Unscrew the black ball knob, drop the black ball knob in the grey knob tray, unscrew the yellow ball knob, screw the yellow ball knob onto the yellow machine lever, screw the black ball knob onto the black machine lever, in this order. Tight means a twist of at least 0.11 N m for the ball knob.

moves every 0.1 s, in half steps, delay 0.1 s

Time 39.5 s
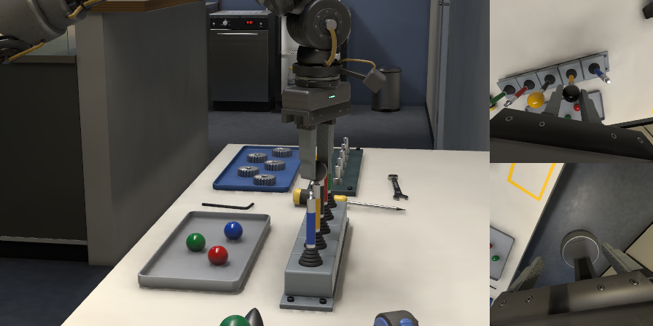C513 R401547488500600500418500442110e341466472 L526574537500600500448500415031e481491580

L500500500500384500500e502506501
L500500500500424500500
L500500500500466500500
hold
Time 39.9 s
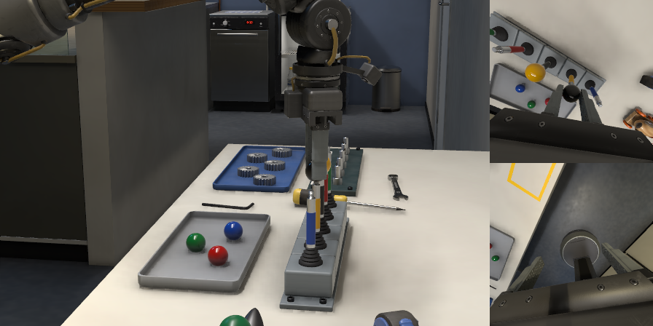C513 R401547488500600500418500442110e341466472 L526574537500600500518500402031e482493580

hold
L500500500500546500515
L500500500500594500509
L500500500500620500500
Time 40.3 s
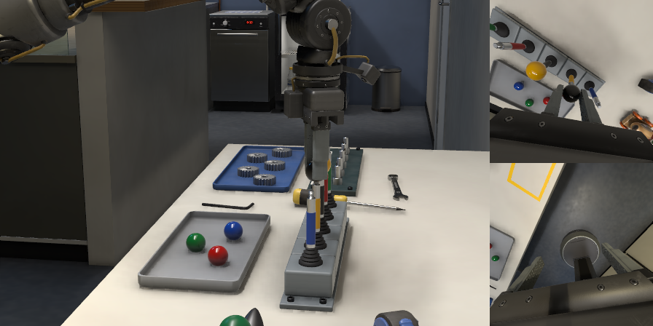C513 R401547488500600500418500442110e341466472 L526574537500600500512500401031e482492580

L500500500500622500500
L500500500500622500500
L498498501500622500500
L500498500500622500500
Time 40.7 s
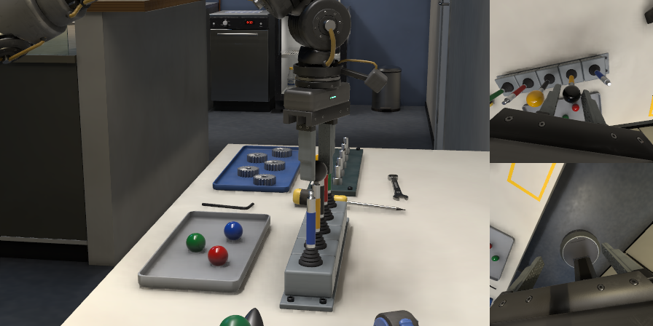C513 R401547488500600500418500442110e341466472 L526574538500600500435500424040e480488579

L500498500500624500500
L500500500499622498500
L498500499500622500500
L498500501500622500500
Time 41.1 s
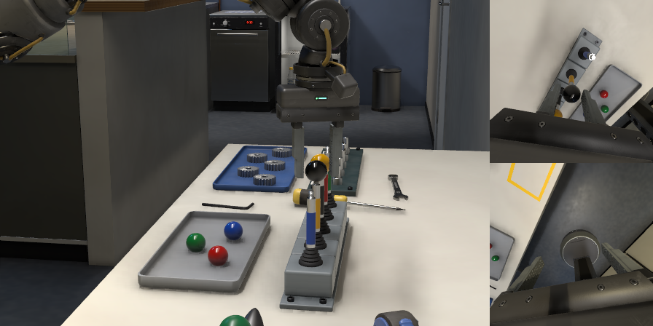C513 R401547488500600500418500442110e341466472 L526574537500600500400500497040e477484577

L500498500500622500500e492488494
L500498500498622501500e498496501
L500500500500622500500e501500502
L501500502500622500500e500500500
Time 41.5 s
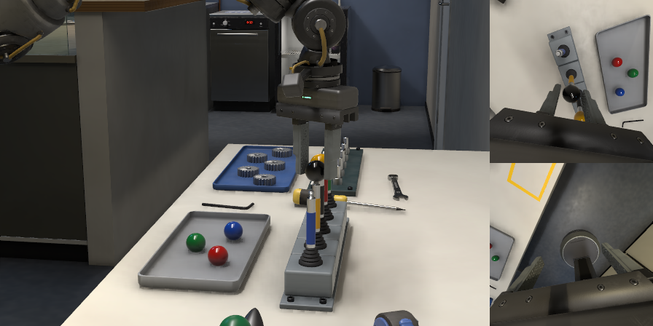C513 R401547488500600500418500442110e341466472 L526574537500600500431500572040e475481576

L500500500500622500500e500500500
L500500500500624500500e500500500
L499500498500624500500e500502500
L498500501500622500500e501500502
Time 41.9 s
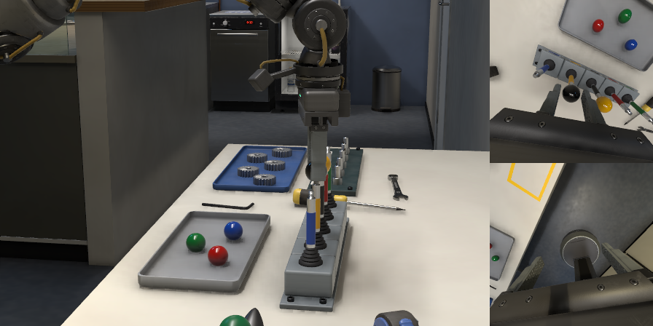C513 R401547488500600500418500442110e341466472 L526574537500600500508500600040e475481576

L498500501500622500500e499498502
L500498500500622500500e499498502
L500498500500622500500e500500500
L500500500500622500500e500500500
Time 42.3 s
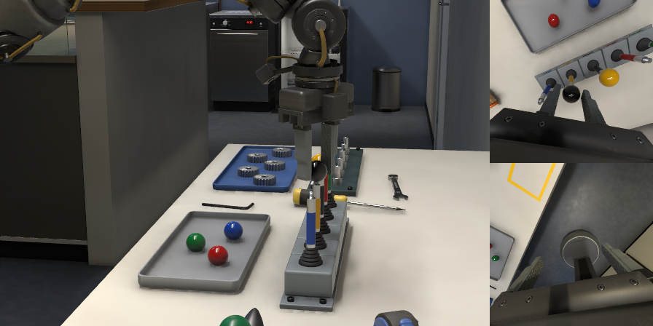C513 R401547488500600500418500442110e341466472 L526574538500600500579500561040e475481576

L500500500500624500500e500500500
L500500500500622500500e500500500
L500498500500624500500e500500500
L498500501500622500500e500500500
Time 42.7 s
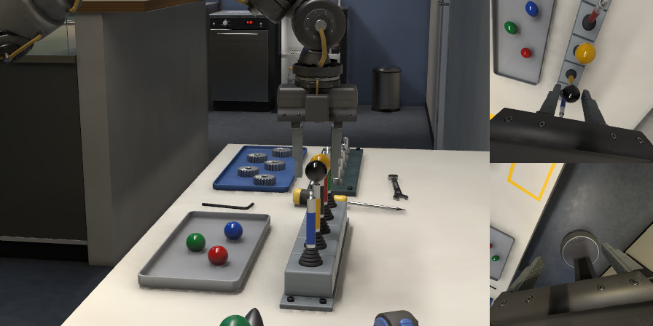C513 R401547488500600500418500442110e341466472 L526574537500600500598500482040e475481576

L498500501500608500460e501502502
L500500500500530500500
L500498500500444500500
L500498500500390500500
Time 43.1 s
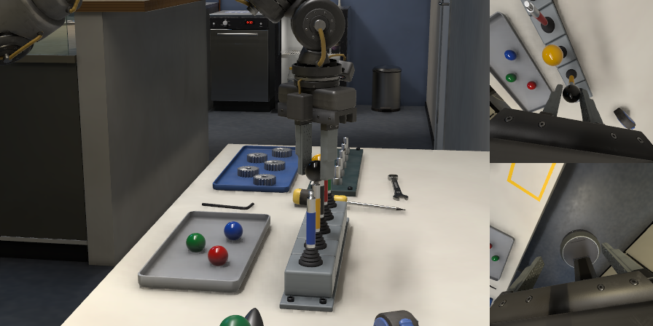C513 R401547488500600500418500442110e341466472 L526574537500600500569500428031e475481576

L500498500500378500500
L500498500500376500500e518528511
L500498500500378500500
L500498500498378501500
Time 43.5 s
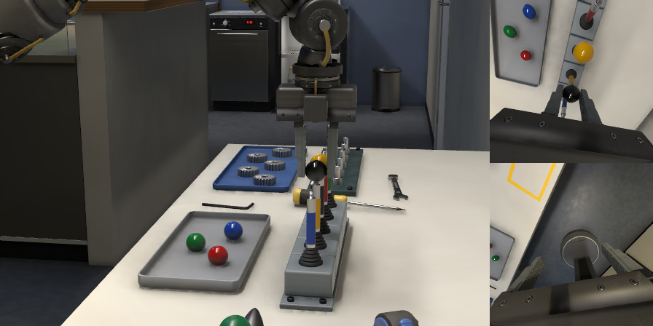C513 R401547488500600500418500442110e341466472 L526574537500600501600500498031e478485578

L500500500498378501500
L500500500500378500500
L500500500500378500500
L500500500500378500500e503508503
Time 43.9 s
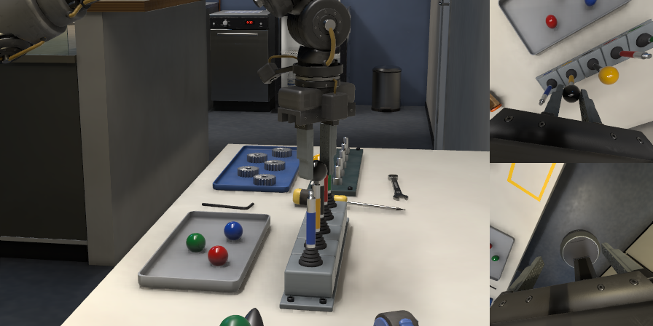C513 R401547488500600500418500442110e341466472 L526574537500600500569500573031e480490579

L500500500500378500500
L500500500500378500500e500500500
L500498500500378500500e498496501
L500498500500378500500e498494499
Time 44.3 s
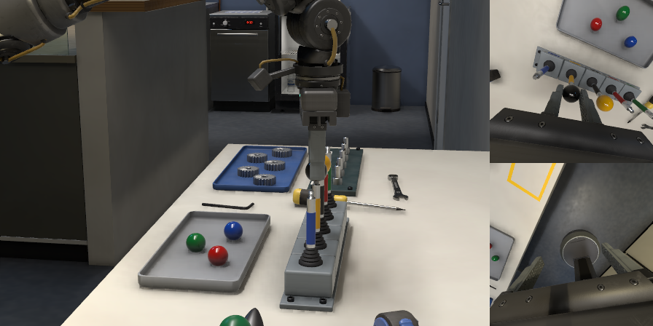C513 R401547488500600500418500442110e341466472 L526574537500600500492500600031e481491580

L500498500500376500500
L500500500500378500500e500500500
L500500500500376500500
L500500500500378500500e498494499
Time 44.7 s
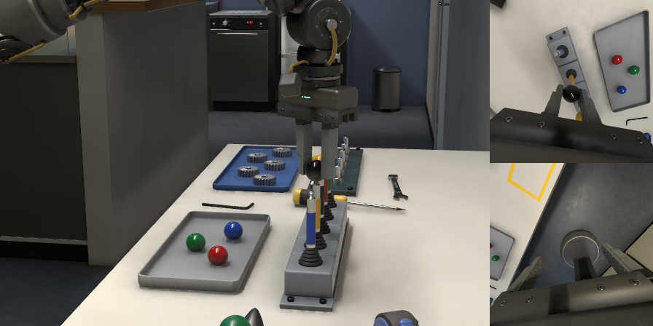C513 R401547488500600500418500442110e341466472 L526574537500600500420500561031e481491580

L500500500500378500500
L500500500500378500500e499498498
L500500500500376500500e499498498
L500500500500376500500e498494499
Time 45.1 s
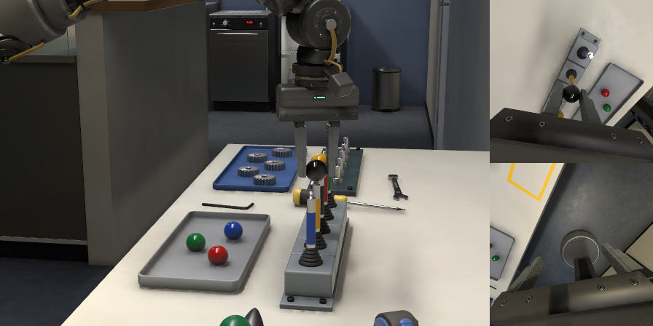C513 R401547488500600500418500442110e341466472 L526574538500600500402500482031e481491580

L500500500500378500500
L500498500500378500500e500502500
L500498500500378500500
L500500500500378500500e502504499
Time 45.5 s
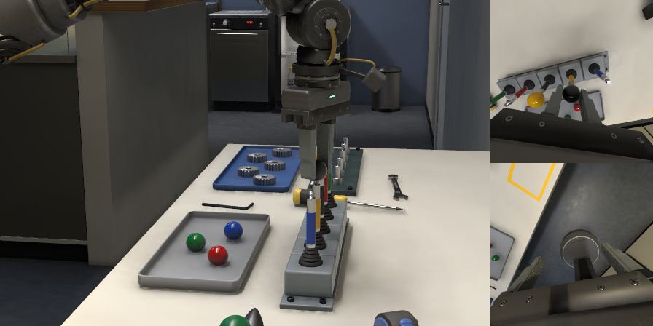C513 R401547488500600500418500442110e341466472 L526574537500600500448500414031e481491580

L500500500500386500500
L500500500500424500500
hold
hold
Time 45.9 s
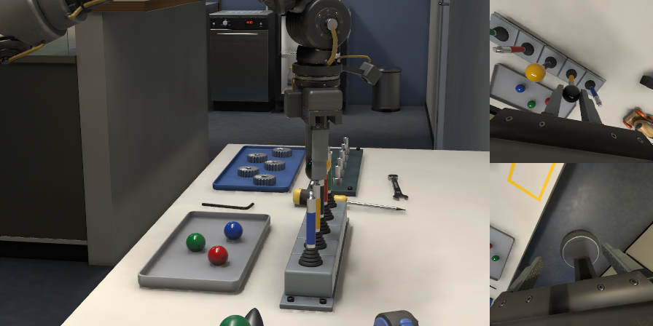C513 R401547488500600500418500442110e341466472 L526574537500600500518500402031e482493580

L500500500500500500500
hold
L500500500500524500514
L500500500500570500509
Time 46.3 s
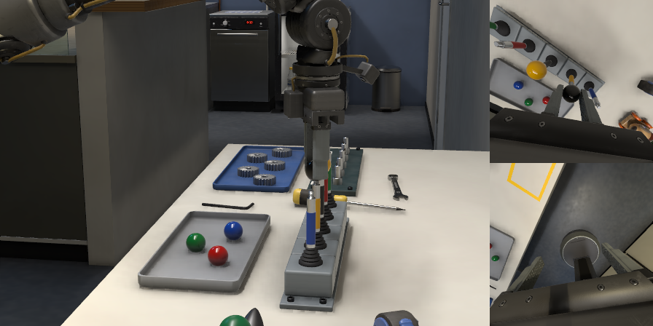C513 R401547488500600500418500442110e341466472 L526574537500600500520500402031e482493580

L500500500500606500500
L500500500500620500500
L500498500500622500500
L498498501500622500500
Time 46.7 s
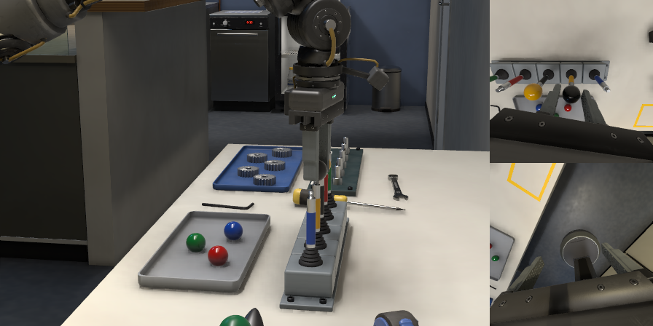C513 R401547488500600500418500442110e341466472 L526574537500600500452500412040e480490579

L498498501500622500500
L500498500500622500500
L500500500500622500500
L500500500500622500500
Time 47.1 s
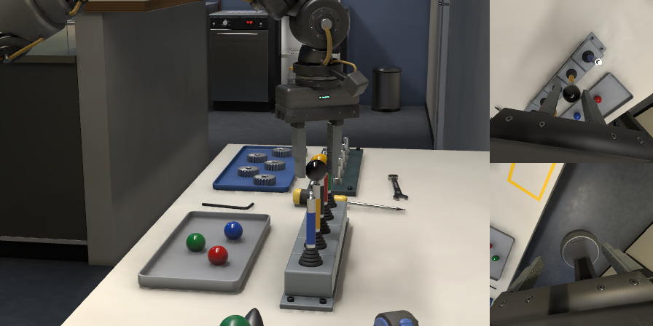C513 R401547488500600500418500442110e341466472 L526573538500600500403500476040e478485578

L500500500500622500500
L498498501500622500500
L500498500500622500500e493490498
L500498500500622500500e499498502
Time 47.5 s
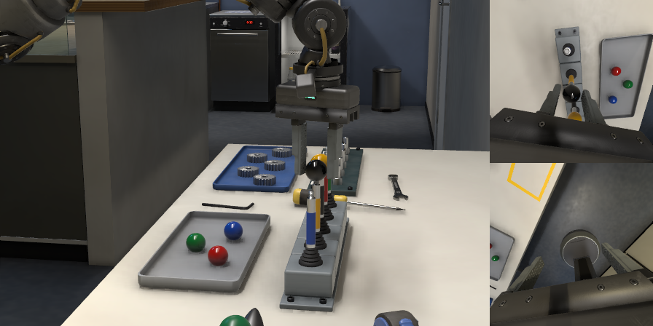C513 R401547488500600500418500442110e341466472 L526573538500600500418500557040e475481576

L500500500500622500500e501502504
L500500500500622500500e501500502
L500500500500622500500e501500502
L498500501500624500500e501500502
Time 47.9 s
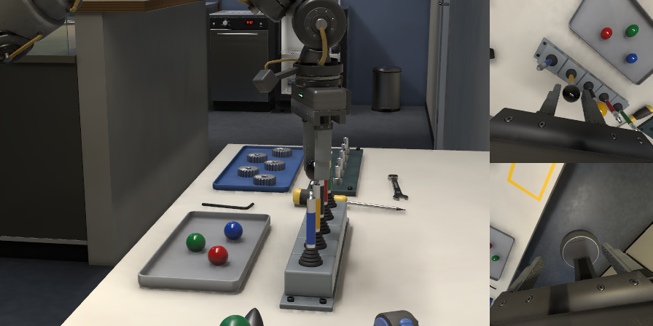C513 R402547488500600500418500442110e341466472 L526573537500600500487500599040e475481576

L498500501500622500500e501500502
L500500500500622500500e500500500
L500500500500622500500e500500500
L500500500500622500500e500500500
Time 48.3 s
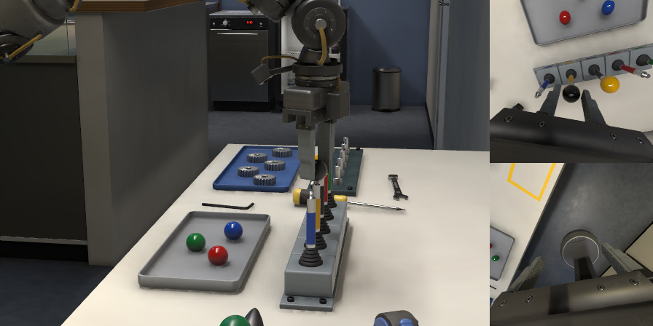C513 R401547488500600500418500442110e341466472 L526574538500600500565500576040e475481576

L500498500500624500500e500500500
L500498500500622500500e500500500
L500500500500622500500e500500500
L498500501500622500500e500500500
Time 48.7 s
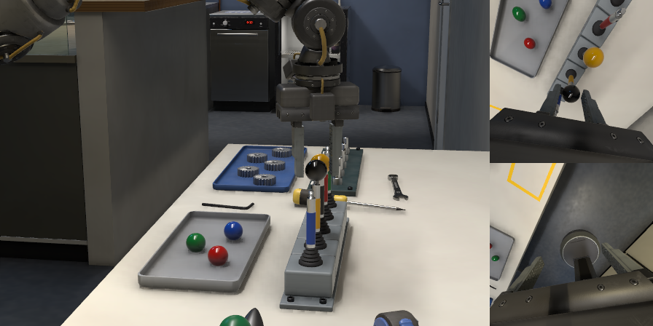C513 R401547488500600500418500442110e341466472 L526573537500600500600500503040e475481576

L498500501500572500460
L500498500500482500500
L500498500500412500500e514520510
L500500500500382500500
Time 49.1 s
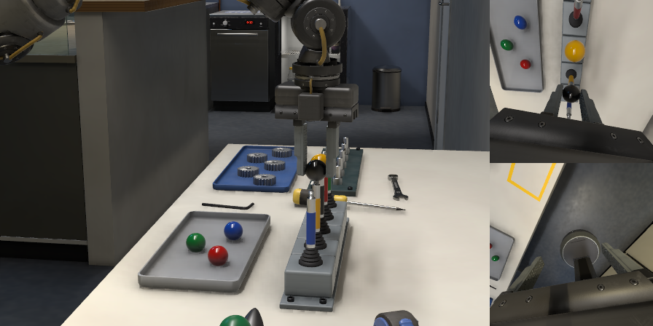C513 R401547488500600500418500442110e341466472 L526573537500600500597500477031e475481576

L500500500498376501500
L500500500498376501500
L500500500500378500500
L500500500500376500500
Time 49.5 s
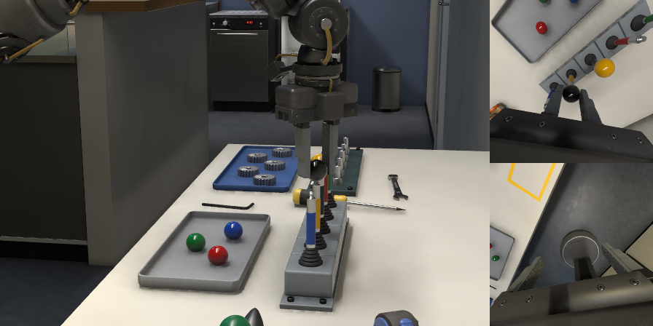C513 R401547488500600500418500442110e341466472 L526573537500600500582500557031e478486579

L500500500500378500500
L500500500500376500500
L500500500500378500500
L500500500500378500500e504508505
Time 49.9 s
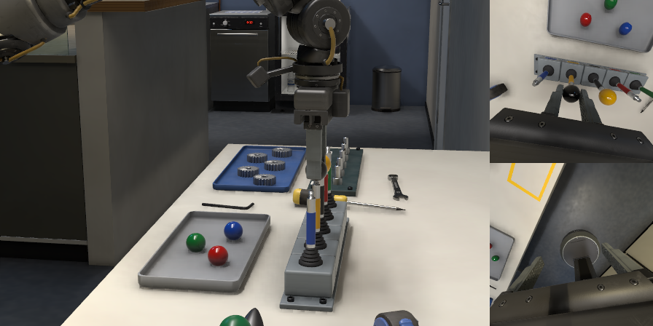C513 R401547488500600500418500442110e341466472 L526573537500600500512500599031e480490579

L500500500500378500500e500500500
L500500500500378500500
L500500500500378500500e500502500
L500500500500376500500e500500500
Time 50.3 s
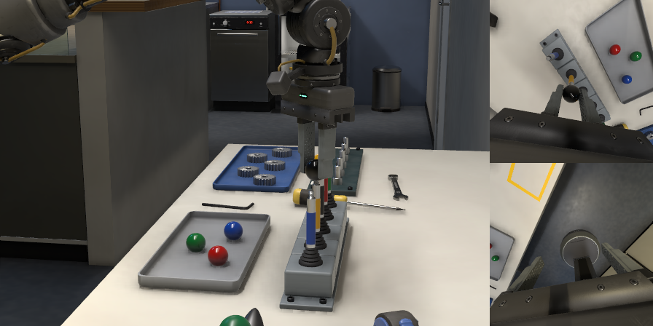C513 R401547488500600500418500442110e341466472 L526573537500600500435500576031e481491580

L500500500500378500500e498496501
L500498500500376500500e500498500
L500498500500376500500e500498500
L500498500500378500500e498496501
